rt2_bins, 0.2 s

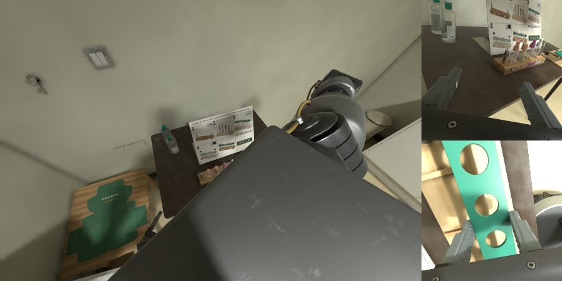R 130 -620 65, 0 -1 -100, -91 42 0, 49. L 294 23 148, 47 -86 -22, -88 -48 0, 83. Base. Head -44 54. Camera 102 -52 864, 42 -40 -81, -70 -72 0

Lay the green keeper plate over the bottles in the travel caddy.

0 137 161 142 128 128 128 154 128 128 128 128 128 128 63 128 128 128 128 128
